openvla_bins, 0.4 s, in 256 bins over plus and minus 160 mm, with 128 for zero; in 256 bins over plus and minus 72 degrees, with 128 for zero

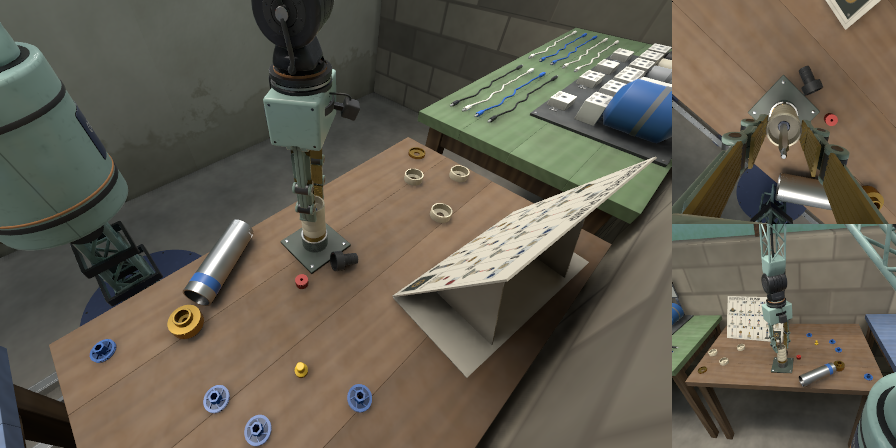R -49 -47 636, 0 67 74, -21 73 -66, 51. Camera 584, 0 -67 -74

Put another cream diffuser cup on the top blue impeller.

128 128 128 128 128 128 94
